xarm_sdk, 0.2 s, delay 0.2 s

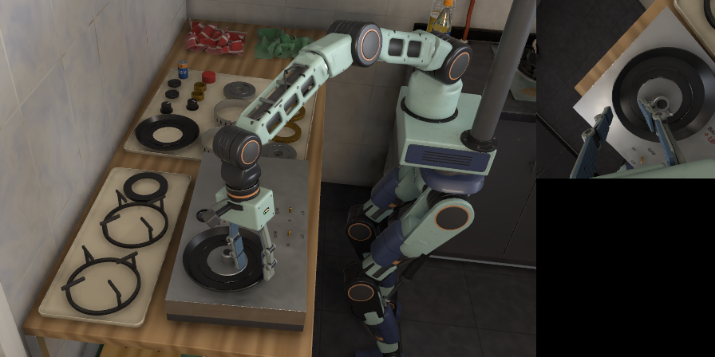R 405 551 911, -15 7 -99, 90 -40 -17, 58. Base. Camera 302 1352 1785, 8 -78 -62, -99 -14 5
arm.set_servo_cartesian([404.8, 550.6, 911.1, -170.4, 0.0, 66.1])
arm.set_gripper_position(358)
base.move(0.0, 0.0, 0.0)

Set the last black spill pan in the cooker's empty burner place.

arm.set_servo_cartesian([411.5, 537.7, 953.2, -170.4, 0.0, 66.1])
base.move(-0.1, 0.0, 0.0)
